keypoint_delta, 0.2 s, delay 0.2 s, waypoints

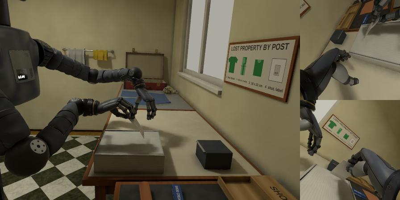R -66 257 771, 79 61 4, 61 -79 3, 0, tips 16 42 123, 21 53 125, 3 53 125, -12 53 120, -28 51 110. L -26 306 952, -12 99 -7, -76 -5 64, 78, tips 15 0 124, 21 -94 126, 4 -93 125, -12 -94 121, -27 -93 108. Base. Camera 442, 1 23 97, 100 -5 0

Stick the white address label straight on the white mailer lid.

R505512501498503500498503500t501511496i499489495m500495498l500500500 L499501485506499511487502504t500500500i500500500r500501501l500499499 B500500500
